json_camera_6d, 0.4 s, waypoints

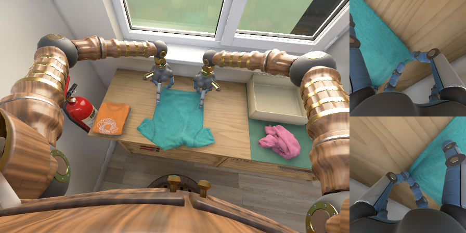R 179 -160 1032, 0 47 88, -99 -14 7, 0, tips 0 -9 180, 116 0 177, 0 8 179, -115 0 177. L -77 -198 1019, 0 47 89, -99 -15 7, 30, tips 0 25 179, 146 0 158, 0 -25 178, -143 0 160. Base. Camera 1710, 0 -47 -88
{"right": {"position": [0.179, -0.160, 1.032], "rotation": [-0.160, 0.873, -0.461, -0.987, -0.143, 0.072], "gripper": 0.000, "thumb": [0.000, -0.009, 0.180], "index": [0.116, 0.000, 0.177], "middle": [0.000, 0.008, 0.179], "ring": [-0.115, 0.000, 0.177]}, "left": {"position": [-0.077, -0.198, 1.019], "rotation": [-0.166, 0.872, -0.460, -0.986, -0.149, 0.073], "gripper": 0.030, "thumb": [0.000, 0.025, 0.179], "index": [0.146, 0.000, 0.158], "middle": [0.000, -0.025, 0.178], "ring": [-0.143, 0.000, 0.160]}, "base": [0.000, 0.000, 0.000]}

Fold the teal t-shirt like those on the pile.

{"right": {"position": [0.180, -0.160, 1.032], "rotation": [-0.160, 0.873, -0.461, -0.987, -0.143, 0.072], "gripper": 0.000, "thumb": [0.000, 0.020, 0.160], "index": [0.115, 0.000, 0.177], "middle": [0.000, -0.029, 0.149], "ring": [-0.115, 0.000, 0.177]}, "left": {"position": [-0.078, -0.145, 0.964], "rotation": [-0.166, 0.870, -0.464, -0.986, -0.149, 0.074], "gripper": 0.031, "thumb": [0.000, 0.025, 0.178], "index": [0.146, 0.000, 0.158], "middle": [0.000, -0.025, 0.178], "ring": [-0.146, 0.000, 0.157]}, "base": [0.000, 0.000, 0.000]}
